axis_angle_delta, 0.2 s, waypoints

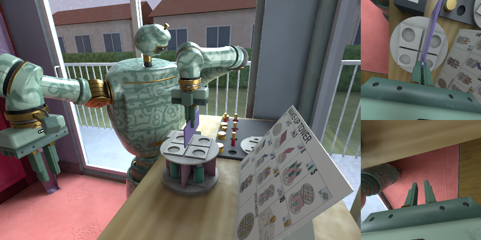R 532 -399 212, 0 0 -100, 68 -73 0, 17. L 487 4 221, 0 1 -100, 73 69 0, 4. Base. Camera 991 -301 469, -82 43 -37, 48 88 -4

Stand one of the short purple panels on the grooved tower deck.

right position: 0.0 0.1 0.0
left position: 0.2 -1.3 -2.1; rotation: -0.90 -0.44 -0.06 0.5; gripper: 0.0
base: 0.0 0.0 0.0
